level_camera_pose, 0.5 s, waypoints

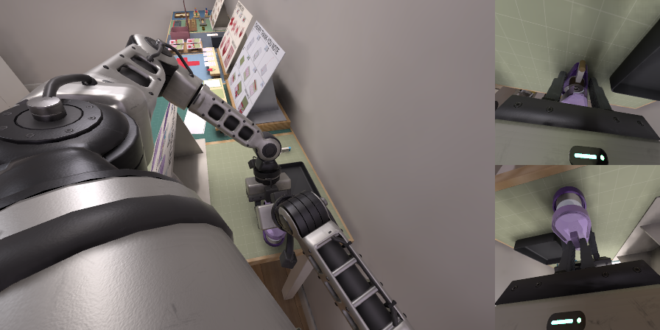R 64 471 280, -11 85 52, -98 0 -21, 11. L 61 527 299, 8 92 -39, 98 0 19, 44. Base. Head 53 47. Camera 542, 0 73 69, 100 0 0
R516618320489585552402500479011 L515632325508592461598500519044 B500500500 E500500

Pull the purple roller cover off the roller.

R516616320489585552402500479000 L515633325508592461598500519034 E498500
